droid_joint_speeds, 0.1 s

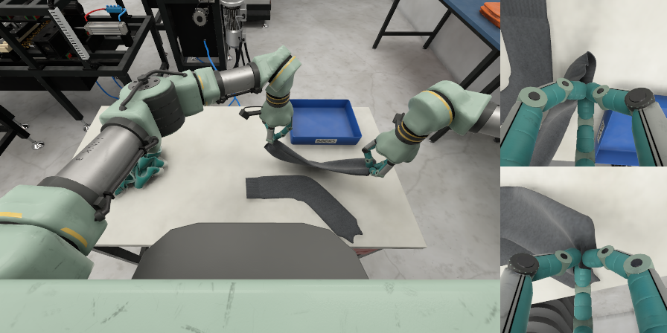R joints 82 67 -98 113 -126 89 -19, 426 -360 978, 4 3 -100, -76 -65 -5, 2, tips 0 -11 144, 7 3 142, -8 3 142. L joints 77 -2 -86 66 -136 104 71, 540 -80 979, 1 -4 -100, 79 61 -2, 0, tips 0 8 144, 7 0 142, -7 -1 142. Torso joints 481. Base. Head 0 57. Camera 97 -4 1503, 54 0 -84, 0 -100 0

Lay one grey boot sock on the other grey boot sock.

[0.00, 0.12, 0.07, 0.24, 0.02, 0.04, 0.18, 0.92, 0.000, 0.000, 0.000, 0.000, 0.000, 0.000, 0.000, 0.000, 0.000, 0.06, 0.06, -0.01, 0.15, 0.05, 0.04, -0.10, 0.88, 0.000, 0.000, 0.000, 0.000, 0.000, 0.000, 0.000, 0.000, 0.000, 0.000, 0.000, 0.000, 0.00, 0.00, 0.00]
